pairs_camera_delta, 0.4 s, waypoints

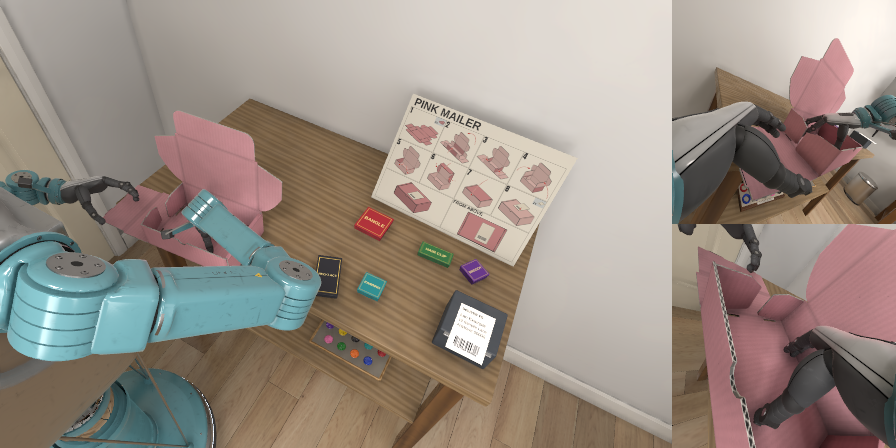R -323 19 1031, -8 62 78, -28 -76 58, 96, tips 15 -8 123, 21 104 125, 5 107 125. L -545 -42 1018, 78 62 -10, -58 65 -49, 83, tips 15 1 124, 21 -98 125, 4 -96 125. Base. Camera 841, 8 -64 -76

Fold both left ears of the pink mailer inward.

R: position x=-1 y=+5 z=+3 rotation rx=-1.1 ry=-0.1 rz=-0.1 grip=-1 thumb thumb_x=+2 thumb_y=+0 thumb_z=+0 index index_x=+0 index_y=+2 index_z=+0 middle middle_x=-1 middle_y=+1 middle_z=+1 | L: position x=-64 y=+54 z=-17 rotation rx=-6.4 ry=+1.1 rz=-5.4 grip=-9 thumb thumb_x=+0 thumb_y=-5 thumb_z=+0 index index_x=+0 index_y=+6 index_z=+0 middle middle_x=+0 middle_y=+5 middle_z=+0 | base forward=+0 left=+0 turn_left=+0.0
